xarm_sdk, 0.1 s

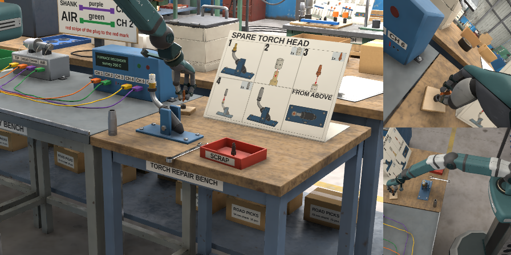R 751 -232 57, -2 0 -100, 94 -34 -2, 6, tips 16 36 124, 24 57 125, 7 58 126. Base. Camera -1071 -1066 582, 87 38 -30, 40 -91 1
arm.set_servo_cartesian([751.4, -232.3, 57.3, -178.9, 0.1, 70.4])
arm.set_gripper_position(52)
arm.move_thumb(15.7, 36.3, 124.2)
arm.move_index(23.5, 56.5, 125.2)
arm.move_middle(6.5, 57.9, 125.9)
base.move(0.0, 0.0, 0.0)

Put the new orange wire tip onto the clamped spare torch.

arm.set_servo_cartesian([751.0, -232.2, 71.0, -178.8, 0.1, 70.4])
arm.set_gripper_position(0)
arm.move_thumb(16.2, 44.1, 121.7)
arm.move_index(22.9, 53.9, 124.3)
arm.move_middle(6.2, 52.2, 123.7)
